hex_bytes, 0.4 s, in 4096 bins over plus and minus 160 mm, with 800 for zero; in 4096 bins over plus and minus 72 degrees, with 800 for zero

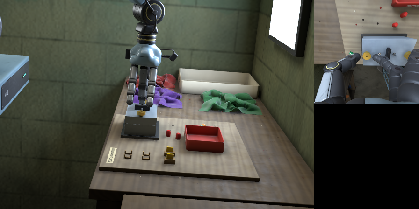R -15 416 1668, 1 100 1, -6 1 -100, 35, tips 0 -30 176, 30 123 159, 0 28 178, -30 125 157. Camera 1326, 2 26 97, 100 -7 0

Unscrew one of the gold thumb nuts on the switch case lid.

7FC80283A7F57F7CF8C5F800800800800800800800800800800800800
